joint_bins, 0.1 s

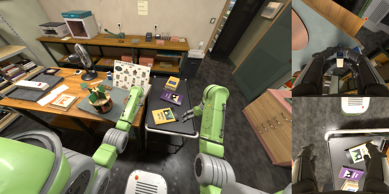R joints 7 -24 96 45 109 160 12, 469 -248 215, 0 0 -100, 0 100 0, 126, tips 18 -74 147, 18 74 147, -18 74 147, -18 -74 147. L joints -6 -1 58 45 103 146 146, 509 229 95, -14 31 -94, -91 -41 1, 0, tips 19 5 147, 18 -7 147, -18 -15 147, -18 14 147. Torso joints 845. Base. Head 10 48. Camera 111 13 790, 66 12 -75, 17 -98 0

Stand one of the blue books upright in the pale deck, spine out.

128 128 128 128 128 128 128 255 128 128 128 128 128 128 128 128 128 128 128 128 128 127 136 123 122 135 123 0 128 128 128 128 128 128 128 128 128 128 128 128 128 128 128 128 128 128
